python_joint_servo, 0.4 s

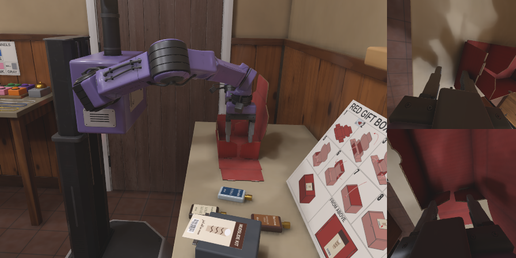R joints 117 30 61 96 -42 -89 -8, 509 -112 861, 0 -1 -100, 100 3 0, 66. L joints 69 63 110 104 -53 -94 68, 498 221 820, 1 -39 -92, 3 -92 39, 43. Torso joints 625. Base. Camera 415 -1096 1245, -6 94 -34, 100 7 2
right.servo_j([2.043, 0.530, 1.069, 1.682, -0.731, -1.549, -0.146])
right.gripper.move(0.066)
left.servo_j([1.202, 1.096, 1.926, 1.819, -0.928, -1.639, 1.193])
left.gripper.move(0.043)
torso.move(0.625)
base.move(0.000, 0.000, 0.000)

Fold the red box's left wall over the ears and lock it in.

right.servo_j([2.028, 0.532, 1.065, 1.682, -0.743, -1.536, -0.152])
left.servo_j([0.967, 1.133, 2.078, 1.766, -0.635, -1.288, 0.756])
left.gripper.move(0.044)
